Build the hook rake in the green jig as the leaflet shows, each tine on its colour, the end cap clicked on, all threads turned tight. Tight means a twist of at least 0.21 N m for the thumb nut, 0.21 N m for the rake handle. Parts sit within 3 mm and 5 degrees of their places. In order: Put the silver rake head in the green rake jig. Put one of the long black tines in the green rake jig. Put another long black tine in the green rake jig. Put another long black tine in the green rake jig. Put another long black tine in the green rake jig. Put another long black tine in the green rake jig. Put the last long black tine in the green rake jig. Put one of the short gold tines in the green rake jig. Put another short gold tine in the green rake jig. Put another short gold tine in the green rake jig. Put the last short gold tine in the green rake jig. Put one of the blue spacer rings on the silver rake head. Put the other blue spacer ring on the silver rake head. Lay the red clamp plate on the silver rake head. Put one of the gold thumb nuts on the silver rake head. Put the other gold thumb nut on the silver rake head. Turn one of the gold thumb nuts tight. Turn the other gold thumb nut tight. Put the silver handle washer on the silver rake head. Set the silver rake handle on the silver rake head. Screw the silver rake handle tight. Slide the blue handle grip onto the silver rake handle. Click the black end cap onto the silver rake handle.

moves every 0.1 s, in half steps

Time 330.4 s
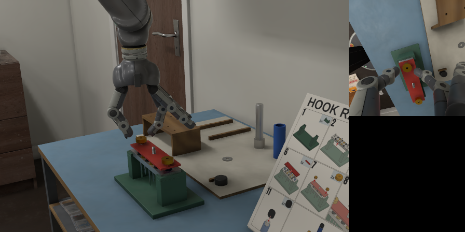C518 R471603537500600500599500513035t500470676i530622659m500528678r470622659e405460531

R500500500500390500500
R498500499500392500500
R500500500500392500500e508496478
R500500500500392500500
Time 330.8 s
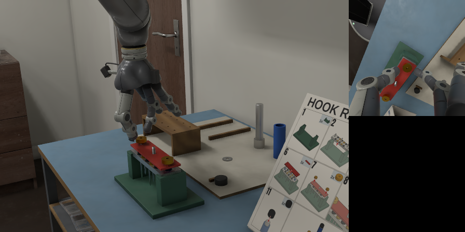C518 R471603537500600500547500589035t500470676i530622659m500528678r470622659e407459525

R500500500500392500500
R501500498500390500500
R501500498500390500500
R500504500500396500500
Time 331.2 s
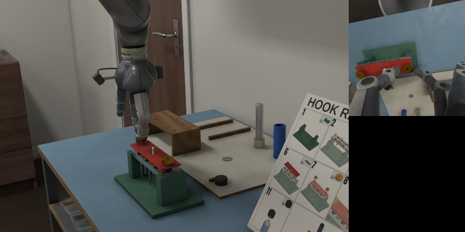C518 R471603537500600500465500594035t500470676i530622659m500528678r470622659e409459518

R500512500500416500500
R500518500500440500500
R500518500500468500500
R499516502
